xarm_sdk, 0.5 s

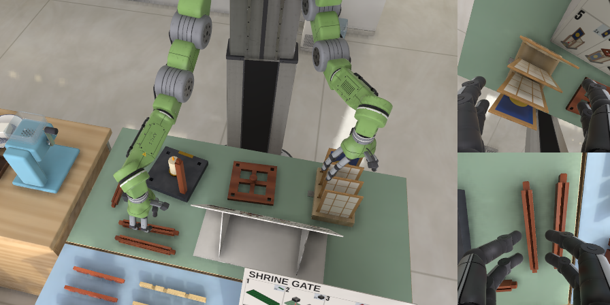R 583 -332 869, 0 0 -100, 99 -15 0, 31, tips 18 -23 147, 18 24 146, -18 24 146, -18 -24 147. L 423 288 1015, 1 0 -100, 32 -95 0, 126, tips 18 74 147, 18 -74 147, -18 -74 147, -18 74 147. Base. Camera 1149 -18 2031, -59 -5 -80, -10 100 0
right.set_servo_cartesian([583.3, -332.4, 868.5, 179.8, -0.2, 81.2])
right.set_gripper_position(210)
right.move_thumb(18.1, -23.5, 146.8)
right.move_index(18.4, 23.6, 146.4)
right.move_middle(-18.4, 23.9, 146.4)
right.move_ring(-18.4, -24.0, 146.8)
left.set_servo_cartesian([422.7, 287.5, 1015.0, 180.0, -0.7, 18.6])
left.set_gripper_position(850)
left.move_thumb(18.4, 74.0, 146.6)
left.move_index(18.4, -74.1, 146.5)
left.move_middle(-18.4, -74.1, 146.5)
left.move_ring(-18.4, 74.1, 146.5)
base.move(0.0, 0.0, 0.0)

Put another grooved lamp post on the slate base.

right.set_servo_cartesian([589.9, -327.5, 865.6, 180.2, 0.2, 81.2])
right.move_index(18.4, 23.7, 146.4)
right.move_middle(-18.4, 24.1, 147.1)
right.move_ring(-18.4, -23.4, 146.7)
left.set_servo_cartesian([429.8, 293.5, 1010.0, 179.8, -0.2, 18.6])
base.move(94.7, 66.4, 0.1)
